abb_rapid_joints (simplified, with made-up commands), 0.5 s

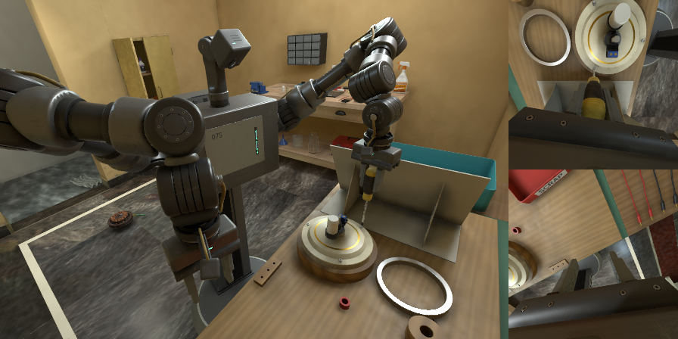R joints 133 34 -122 110 -72 30 -19, 491 -270 248, 0 0 -100, 0 -100 0, 56. L joints 136 30 -126 118 -63 29 -94, 464 238 236, 1 0 -100, -100 -5 -1, 29. Torso joints 690. Base. Camera 787 -345 634, -75 46 -48, 56 83 -7
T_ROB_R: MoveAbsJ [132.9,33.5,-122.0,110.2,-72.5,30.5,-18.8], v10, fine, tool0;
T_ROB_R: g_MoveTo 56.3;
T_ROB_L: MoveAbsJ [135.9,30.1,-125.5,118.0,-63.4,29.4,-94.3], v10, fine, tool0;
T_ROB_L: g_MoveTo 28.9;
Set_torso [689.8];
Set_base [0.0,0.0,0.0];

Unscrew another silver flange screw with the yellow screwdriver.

T_ROB_R: MoveAbsJ [132.9,33.5,-122.0,110.2,-72.4,30.4,-18.8], v10, fine, tool0;
T_ROB_L: MoveAbsJ [135.4,29.5,-126.9,118.1,-61.8,28.7,-139.7], v20, fine, tool0;
T_ROB_L: g_MoveTo 0.0;
